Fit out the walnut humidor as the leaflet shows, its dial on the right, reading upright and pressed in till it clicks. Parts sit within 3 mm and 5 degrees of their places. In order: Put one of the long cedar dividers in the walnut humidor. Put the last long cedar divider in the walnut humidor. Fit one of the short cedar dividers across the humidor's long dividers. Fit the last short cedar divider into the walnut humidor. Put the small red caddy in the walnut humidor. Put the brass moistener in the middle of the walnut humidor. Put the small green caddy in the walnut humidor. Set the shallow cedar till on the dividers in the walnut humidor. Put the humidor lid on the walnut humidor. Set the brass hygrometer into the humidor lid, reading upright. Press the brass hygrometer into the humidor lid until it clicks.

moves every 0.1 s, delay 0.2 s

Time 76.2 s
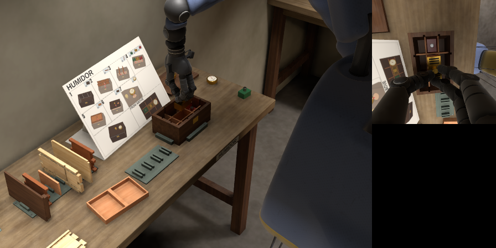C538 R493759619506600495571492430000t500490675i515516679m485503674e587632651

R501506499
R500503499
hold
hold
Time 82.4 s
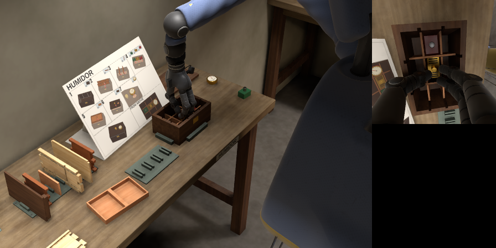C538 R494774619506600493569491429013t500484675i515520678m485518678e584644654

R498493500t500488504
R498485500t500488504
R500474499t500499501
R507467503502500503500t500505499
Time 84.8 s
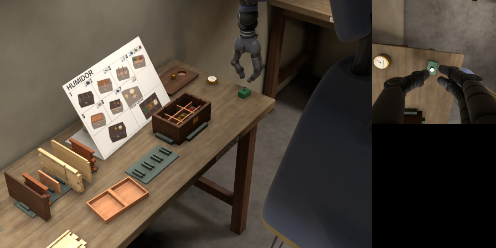C538 R561769673505600496583493445018t500479677i515520678m485519678e658645664

hold
hold
hold
hold
hold
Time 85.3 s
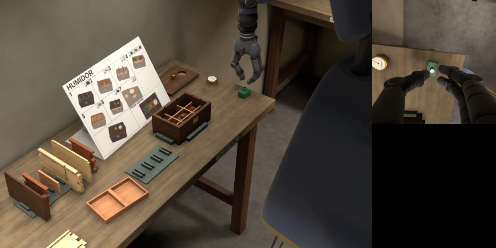C538 R561771673506600496583493444018t500479677i515520678m485519678e657646664

hold
R499502498
R499506498e497501501
R499513498500499500500
R499517498501499501500
R500519498
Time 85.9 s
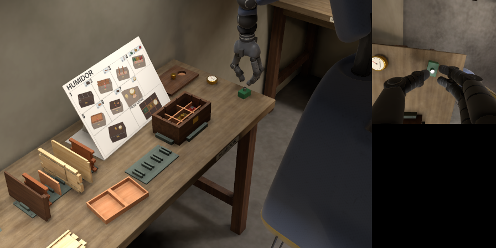C538 R561773673506600496583493444018t500479677i515520678m485519678e656646664

R500516498
R500510498
R500506498500500500500
hold
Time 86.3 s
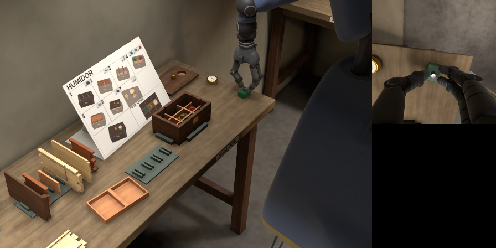C538 R561781673505600497583494445018t500479677i515520678m485519678e655649665

hold
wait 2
Rt500505500m500495500
hold
Rt500505500m500495500
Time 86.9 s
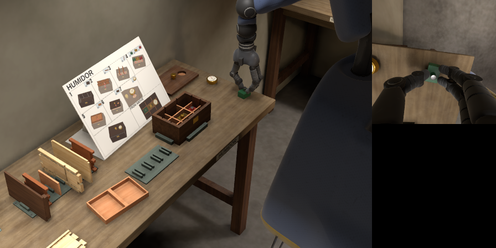C538 R561782673505600497583494445018t500479677i515520678m485519678e655650666

Rt500506500m500499500
Rt500505498i500496499m500496498
Ri500495499m500495498
hold
Rt500504498i500498499
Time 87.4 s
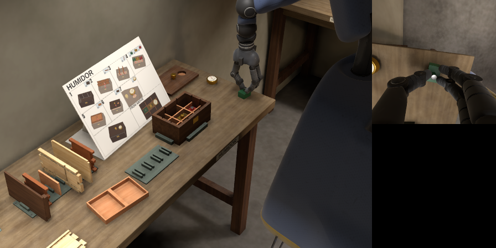C538 R561782673505600497583494445012t500484677i515519678m485517679e655650666

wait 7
Rt500503498m500495498
Rt500500499i500502501m500498499
Rt500497500i500504501m500502499
Rt500496501m500503500
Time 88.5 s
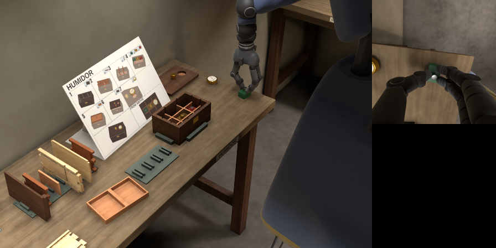C538 R561782673505600497583494445010t500483676i515515677m485517678e655650666

Rt500496501i500503501
Ri500503501
R500498499t500499500i500503501
R500497499i500503501
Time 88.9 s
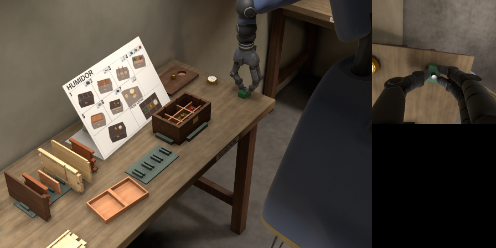C538 R561782673505600497583494445016t500480677i515518677m485519678e654650666

R500496499i500503501
Ri500501500
R500498498i500499500
hold
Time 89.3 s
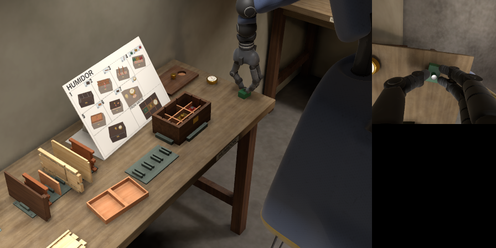C538 R561781673505600497583494445018t500479677i515520678m485519678e655650666

hold
Rt500505500i500494500m500495500
hold
Rt500505500i500494500m500495500
Rt500505500i500494500m500495500
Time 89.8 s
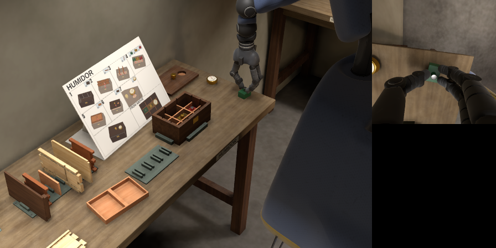C538 R561781673505600497583494445013t500481677i515517678m485517678e655650666

Rt500505500i500494500m500495500
Rt500499500i500494500m500499500
Rt500504498i500497498m500496498
Rt500512494i500494496m500490495
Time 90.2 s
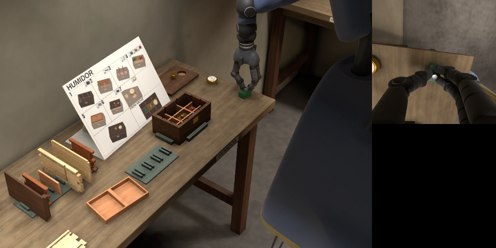C538 R561781673505600497583494445004t500485677i515510679m485514679e655650666

Rt500519491i500490494m500485493
Rt500519491i500490495m500484493
Rt500516492m500483493
Rt500515493m500482493
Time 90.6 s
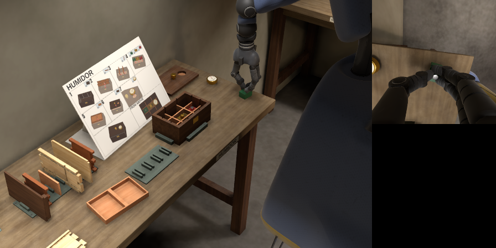C538 R561781673505600497583494445000t500488675i515502674m485514678e655650666

hold
Rm500481492
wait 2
R500493499
R500487498
R498476497
R496467495502500501500e506486496
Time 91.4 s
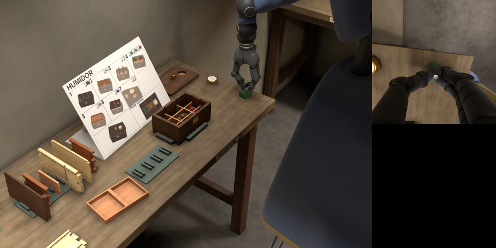C538 R561781673505600497583494445000t500489675i515501674m485515678e655650665

R489457489505499504500e509482494
R481453480508498507500e510481493
R470457471512497510500e506483494
R461465464514496512500e497485496
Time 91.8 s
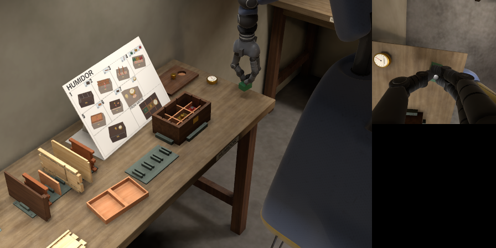C538 R559768671502600500584498445000t500489675i515501674m485515678e658644664

R456474459514495512500e483487498
R453480457511495511500e471487499
R452487457507496508500e461488500
R450491456504496506500e454489500
